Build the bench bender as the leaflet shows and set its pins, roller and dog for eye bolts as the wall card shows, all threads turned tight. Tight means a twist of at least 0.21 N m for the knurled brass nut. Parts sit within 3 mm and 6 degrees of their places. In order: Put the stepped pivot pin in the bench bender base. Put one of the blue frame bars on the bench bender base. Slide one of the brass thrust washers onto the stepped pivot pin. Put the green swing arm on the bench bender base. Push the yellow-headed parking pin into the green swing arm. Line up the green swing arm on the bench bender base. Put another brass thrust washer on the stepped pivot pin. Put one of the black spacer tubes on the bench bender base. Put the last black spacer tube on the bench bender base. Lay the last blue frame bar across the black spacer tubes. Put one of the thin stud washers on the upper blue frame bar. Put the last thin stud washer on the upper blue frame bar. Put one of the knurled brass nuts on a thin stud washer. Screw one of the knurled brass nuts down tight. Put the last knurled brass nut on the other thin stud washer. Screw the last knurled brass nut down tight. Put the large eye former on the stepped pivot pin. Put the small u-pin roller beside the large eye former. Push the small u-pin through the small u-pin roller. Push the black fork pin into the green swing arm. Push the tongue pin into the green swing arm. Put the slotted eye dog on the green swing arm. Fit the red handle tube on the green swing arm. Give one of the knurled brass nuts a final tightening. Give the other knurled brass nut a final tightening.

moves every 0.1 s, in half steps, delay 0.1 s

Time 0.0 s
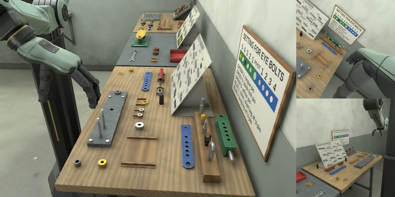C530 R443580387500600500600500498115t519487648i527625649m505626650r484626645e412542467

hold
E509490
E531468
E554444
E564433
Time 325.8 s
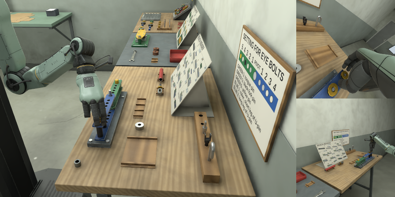C530 R449629435501600499528499404045t519521648i531584650m508585650r487548579e361611480

Rt502508500m500499500
Rt503509500i500499499
hold
Ri500499500
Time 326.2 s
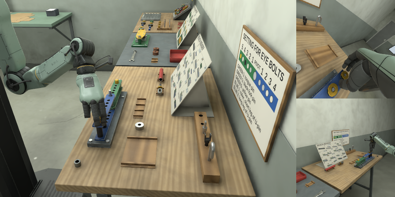C530 R449629435501600499528499404038t519527648i531584650m508584650r487548580e361611480

hold
R494502502501488502500
R487502506503472503500
R487500506503464501500
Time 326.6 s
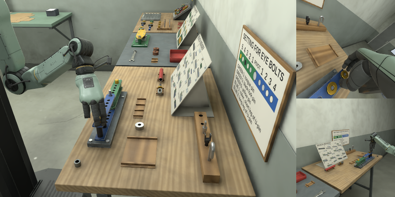C530 R448629435499600500535500406037t519528648i531584650m508584650r487548580e360611480

R494500502500464500500
R499500498500464500500
R500502500500464500500
R500500500499464498500
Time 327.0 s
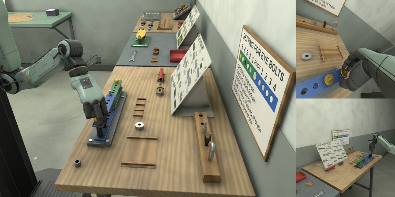C530 R447629436499600500560501420037t519528648i531584650m508584650r487548580e354611481

R500500500501466497500
R498500501502466499500
R497500499500466500500
R499500498500476500500
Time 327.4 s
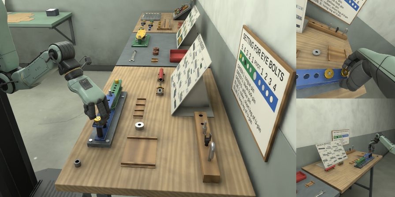C530 R447629436499600501579501439037t519528648i531584650m508584650r487548580e352611482

hold
hold
Ri500498500
Rt500503500i500495500m500496500
Rt500504500i500494500m500495500
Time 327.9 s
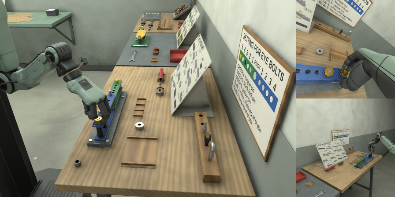C530 R447630436499600501583501445035t519528648i531582650m508583650r487548580e351611482

Ri500499499
Rt500504500i500500499m500495500
Rt500503500m500501500
Rt500503500m500501500
Rt500503500i499500500
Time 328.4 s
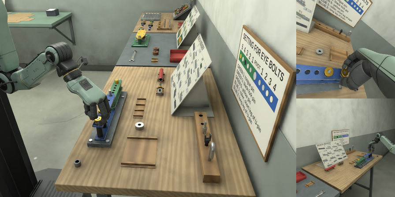C530 R447630436499600501583501445028t519534648i531582650m508581650r487548580e351611482

Rt500503500
Rt500503500
Rt500503500
Rt500503500
Rt500501500i500499500m500498500
Rt502515495i499491498m499491497r500500498
Rt503529489i499484496m499484494r500500496
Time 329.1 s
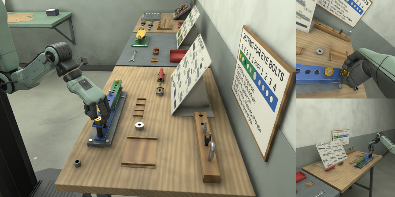C530 R447630436499600501583501445025t519538649i530583650m508581650r487548580e351611482

Rt504535484i498481494m499482492
Rt504534485r500500496
Rt504534485i497481494m500483493r500500497
Rr500500497
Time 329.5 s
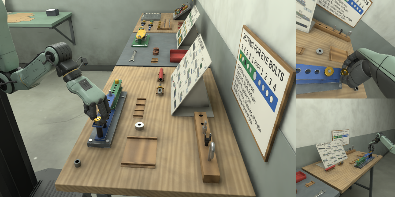C530 R447630436499600501583501445020t520541648i531580650m507578649r487548576e351611482

Rr500501497
hold
Rr500501497
R500498500500512500500
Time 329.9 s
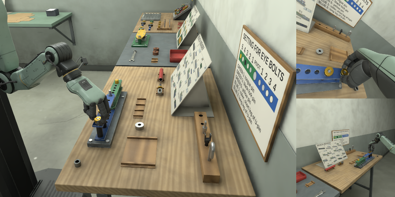C530 R447630436499600501583501445020t520540648i531580650m508578649r487549572e351611482

R500498500500526500500r500501497
R500498500500532500500
R500498500500532500500
R500498500500522500500t507534485r500502499
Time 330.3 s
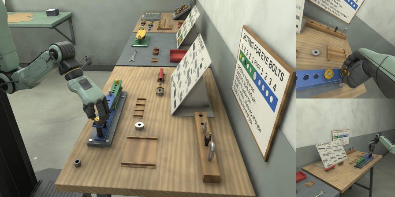C530 R447630436499600501571501430019t516541648i531579649m508579649r487550568e352611482

hold
Rt510534485
hold
hold
R499498498500516500500t511534485
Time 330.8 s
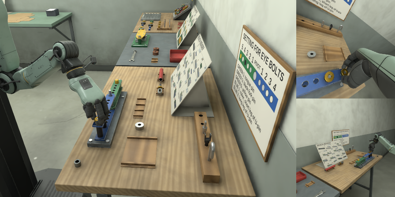C530 R447630436500600501567501426019t515541648i532579649m508579649r487552568e352611482

R499498498498528501500
R500498500498520501500
Rt512535485i496481494
hold
